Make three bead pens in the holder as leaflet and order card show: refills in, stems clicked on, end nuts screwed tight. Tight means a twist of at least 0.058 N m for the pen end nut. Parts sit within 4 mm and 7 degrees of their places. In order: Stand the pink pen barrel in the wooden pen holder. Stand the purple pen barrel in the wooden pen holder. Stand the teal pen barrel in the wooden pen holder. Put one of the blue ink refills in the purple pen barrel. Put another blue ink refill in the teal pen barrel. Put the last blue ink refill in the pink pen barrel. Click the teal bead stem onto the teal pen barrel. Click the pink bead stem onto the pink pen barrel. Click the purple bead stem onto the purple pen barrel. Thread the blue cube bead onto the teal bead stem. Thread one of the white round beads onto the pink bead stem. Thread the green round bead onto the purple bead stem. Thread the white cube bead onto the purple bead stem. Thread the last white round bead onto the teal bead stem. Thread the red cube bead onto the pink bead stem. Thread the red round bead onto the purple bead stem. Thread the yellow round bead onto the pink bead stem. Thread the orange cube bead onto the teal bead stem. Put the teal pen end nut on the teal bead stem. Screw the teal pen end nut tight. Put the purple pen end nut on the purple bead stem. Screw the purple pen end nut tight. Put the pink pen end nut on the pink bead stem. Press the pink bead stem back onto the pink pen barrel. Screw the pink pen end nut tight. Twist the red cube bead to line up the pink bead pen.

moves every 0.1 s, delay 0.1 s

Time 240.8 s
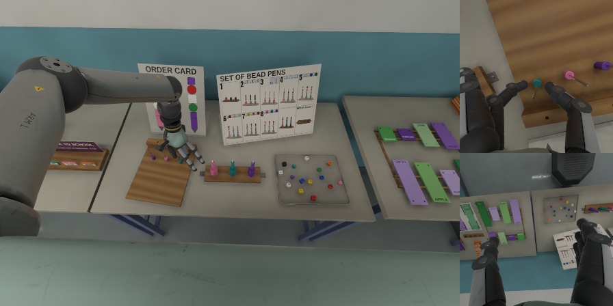C559 R628557312500600500400500504126t500425645i523574647m500574647r477574647e614480237 L447679350496596472414511550028t500523645i523401632m500478647r477397629e420561321 E502559

Le501510499
hold
hold
hold
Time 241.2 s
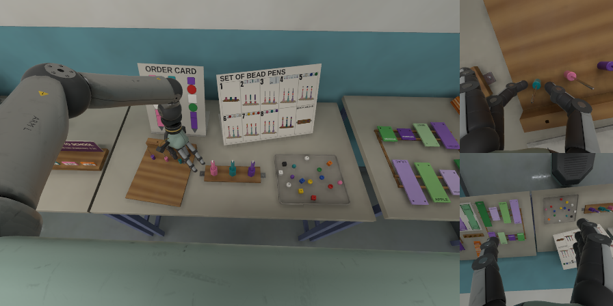C559 R628557312500600500400500504126t500425645i523574647m500574647r477574647e614480237 L447681350496596472414511550028t500523645i523401632m500478647r477397629e420564321 E502559

L500500499
L500502499
L499504499
L499504499
L499503499
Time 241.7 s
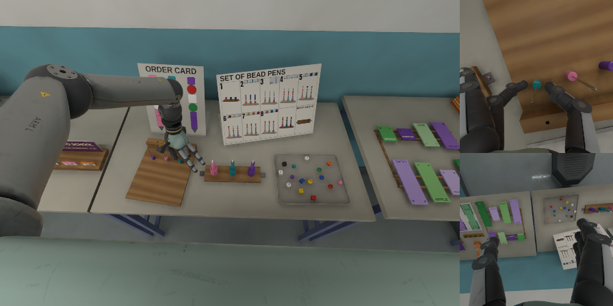C559 R628557312500600500400500504126t500425645i523574647m500574647r477574647e614480237 L447683350496596472414511550028t500523645i523401632m500478647r477397629e420565321 E502559

L499503499
L499502499
L499499499
Lt500501500
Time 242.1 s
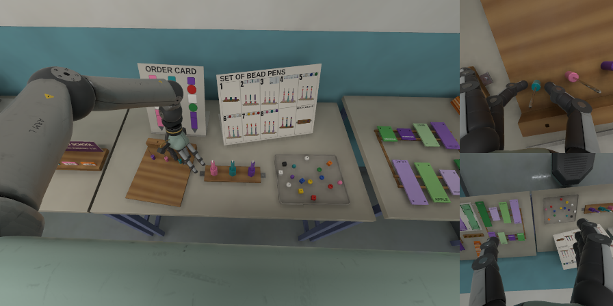C559 R628557312500600500400500504126t500425645i523574647m500574647r477574647e614480237 L447684350496596472414511550027t500523645i523401632m500478647r477397629e421566321 E502559

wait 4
L500499499
hold
L500499499
hold
hold
hold
L499499499t500496500m500504500
L499498499t500495500m500505500
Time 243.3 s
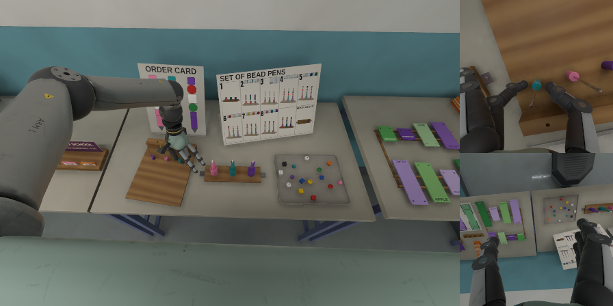C559 R628557312500600500400500504126t500425645i523574647m500574647r477574647e614480237 L447684350496596472414511550028t500524645i523401632m500478647r477397629e421566321 E502559

L499497499t500495500m500505500
Lt500495500m500505500
Lt500495500m500505500
Lt500495500m500505500
